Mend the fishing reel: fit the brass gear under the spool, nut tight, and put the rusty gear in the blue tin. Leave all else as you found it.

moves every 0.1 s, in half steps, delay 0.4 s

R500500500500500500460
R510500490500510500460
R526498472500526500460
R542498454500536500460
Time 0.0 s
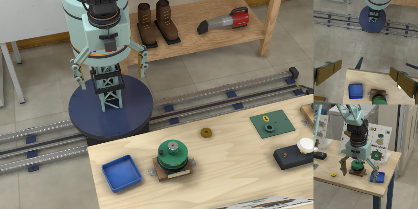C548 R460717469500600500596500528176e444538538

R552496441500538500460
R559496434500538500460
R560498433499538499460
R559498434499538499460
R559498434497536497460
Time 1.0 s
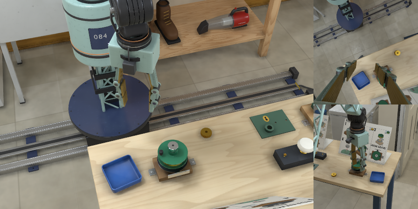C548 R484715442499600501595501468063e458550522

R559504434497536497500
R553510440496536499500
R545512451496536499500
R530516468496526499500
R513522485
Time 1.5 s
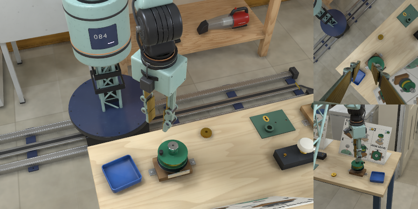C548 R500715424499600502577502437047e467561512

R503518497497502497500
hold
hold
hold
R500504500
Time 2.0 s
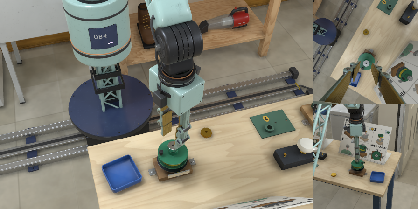C548 R507720417499600501564501423047e471568506

R501520499
R501536499
R501544499500502500500
R500538500
R500520500
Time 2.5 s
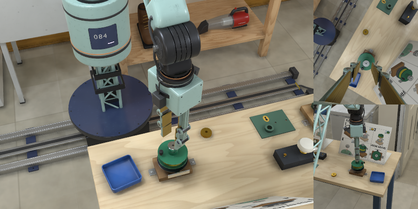C548 R507721417500600500564500423047e471568505

hold
hold
R500500500499500499475
hold
hold
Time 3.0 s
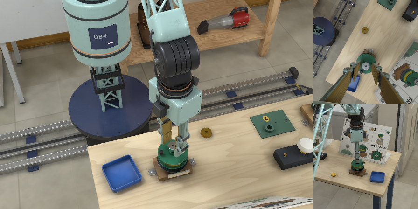C548 R507729416500600501563501423047e472572502

hold
hold
hold
R500500500501500501492
hold
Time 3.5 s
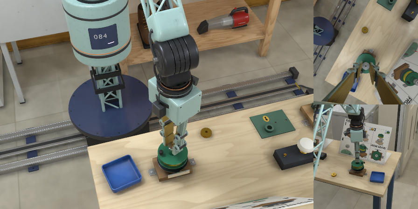C548 R507729416500600500563500422029e472571502

hold
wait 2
R500500500500476500500
R500500500500450500500
R500500500500432500500
R500500500500422500500
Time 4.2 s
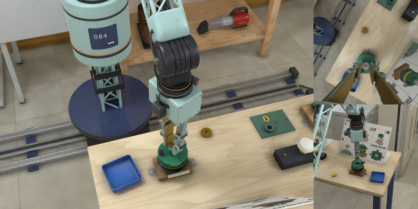C548 R507729416500600500563500423029e472571502

R500500500500418500500
R500500500500418500500
R500500500500418500500
R500500500500420500500
R500500500500420500500
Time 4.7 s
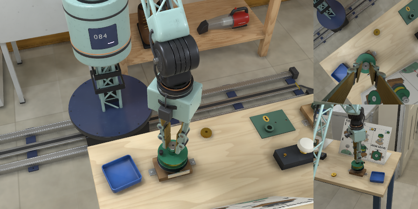C548 R507729416500600500595500468029e472572502

R500500500500418500500
R500500500500418500500
R500500500500418500500
R500500500500418500500
R500500500500420500500
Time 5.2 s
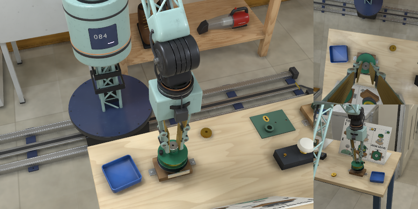C548 R507729416500600500590500544029e473572502

R500500500500420500500
R500500500500418500500
R500500500500418500500
R500500500500418500500
R500500500500418500500
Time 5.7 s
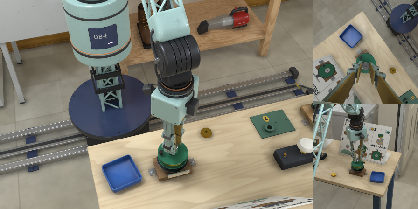C548 R507729416500600500533500594029e473571502

R500500500500420500500
R500500500500420500500
R500500500500420500500
R500500500500418500500
R500500500500418500500
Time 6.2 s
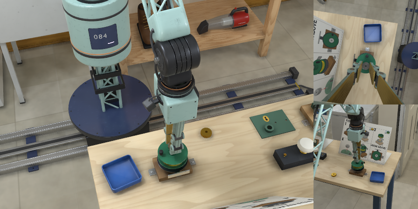C548 R507729417500600500456500590029e473571503

R500500500500418500500
R500500500500422500500
R500500500500438500500
R500500500500458500510
R500500500500478500500
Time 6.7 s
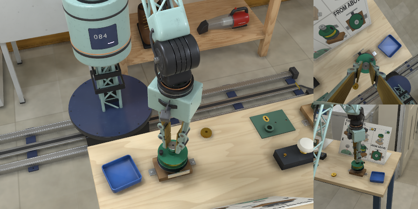C548 R507729417500600500406500533029e472571503

hold
hold
R500500500500504500500
R500500500500526500500
R500500500500550500500
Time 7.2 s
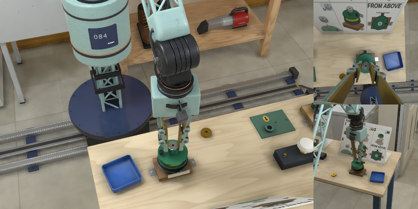C548 R507729417500600500400500490039e472571503

R500500500500566500500
R500500500500576500500
R500500500500578500500
R500500500500578500500
R500500500500580500500
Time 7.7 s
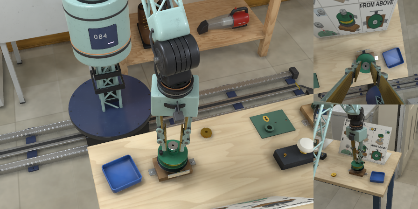C548 R507729417500600500401500516039e472571503

R500500500500580500500
R500500500500580500500
R500500500500580500500
R500500500500578500500
R500500500500578500500
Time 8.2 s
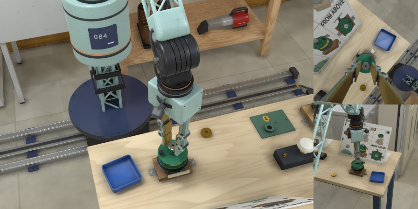C548 R507729417500600500440500580039e472571503

R500500500500580500500
R500500500500580500500
R500500500500578500500
R500500500500578500500
R500502500500578500500
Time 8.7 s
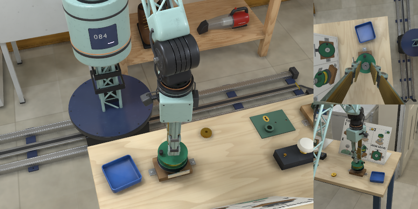C548 R507729417500600500511500599039e472571503

R500502500500578500500
R500500500500580500500
R500500500500580500500
R500500500500578500500
R500500500500578500500
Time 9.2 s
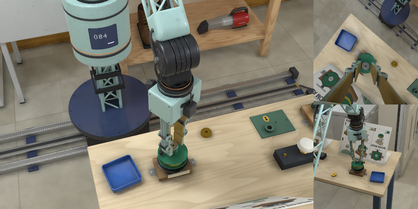C548 R507729417500600500577500564039e473571503

R500500500500580500500
R500500500500580500500
R500500500500580500500
R500500500500578500500
R500500500500578500500
